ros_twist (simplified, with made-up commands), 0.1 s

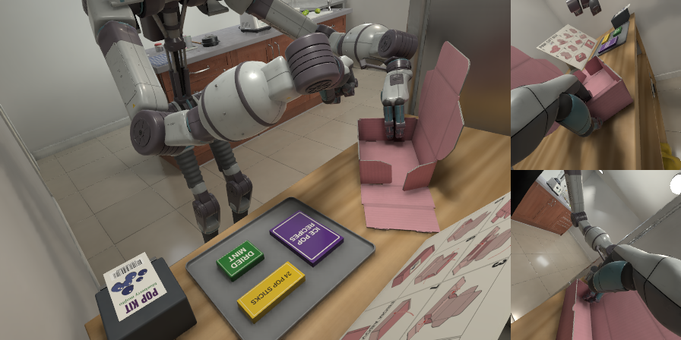R 689 68 1056, 7 48 -87, -43 80 41, 0, tips 47 82 126, 30 52 80, 8 49 85. L 718 245 914, 14 -7 -99, -53 84 -13, 4, tips 22 -48 152, 29 -73 154, 6 -72 154. Base. Camera 1120 -558 1363, -68 49 -54, 65 75 -14

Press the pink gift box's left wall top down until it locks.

right_twist: {linear: {x: -0.011, y: 0.149, z: -0.099}, angular: {x: 0.01, y: -0.37, z: 0.35}}
right_gripper: {position: 0.000}
right_thumb: {thumb_x: -0.001, thumb_y: -0.015, thumb_z: 0.011}
right_index: {index_x: 0.000, index_y: 0.000, index_z: 0.000}
right_middle: {middle_x: 0.000, middle_y: 0.000, middle_z: 0.000}
left_twist: {linear: {x: 0.000, y: 0.000, z: 0.000}, angular: {x: 0.00, y: 0.00, z: 0.00}}
left_gripper: {position: 0.000}
left_thumb: {thumb_x: 0.000, thumb_y: 0.000, thumb_z: 0.000}
left_index: {index_x: 0.000, index_y: 0.000, index_z: 0.000}
left_middle: {middle_x: 0.000, middle_y: 0.000, middle_z: 0.000}
cmd_vel: {linear: {x: 0.000, y: 0.000}, angular: {z: 0.00}}
